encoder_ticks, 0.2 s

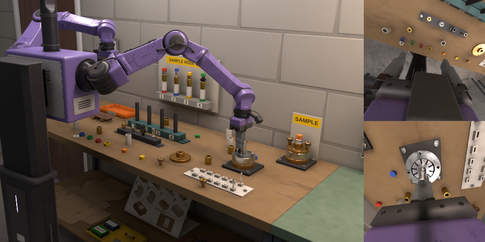R joints 130 36 -36 73 26 -57 -121, 414 -654 92, 0 0 -100, -99 16 0, 2. L joints 129 21 78 110 95 99 -127, 359 -4 307, 0 0 -100, 0 -100 0, 94. Torso joints 778. Base. Camera -957 -1215 646, 81 50 -30, 53 -85 2
3525,2461,1641,2877,2343,1397,666,2,3514,2289,2941,3301,3131,3169,598,94,778,0,0,2048

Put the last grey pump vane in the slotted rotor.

3522,2463,1642,2874,2343,1396,667,0,3514,2289,2941,3301,3131,3169,598,94,778,0,0,2048
